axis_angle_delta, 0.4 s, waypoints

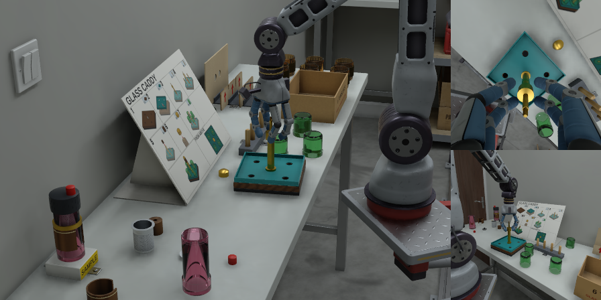R 600 -156 951, 0 0 -100, 27 -96 0, 29, tips 19 -24 146, 18 21 147, -18 22 146, -18 -21 146. Base. Camera 1241 1464 1672, -28 -87 -40, -95 31 -2

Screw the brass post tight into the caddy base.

position: -0.3 -0.1 0.0; rotation: -0.08 0.45 -0.89 0.1; gripper: 3.8; thumb: 0.0 -0.3 0.0; index: 0.0 0.6 0.0; middle: 0.0 0.6 0.0; ring: 0.0 -0.6 0.0
base: 0.0 0.0 0.0
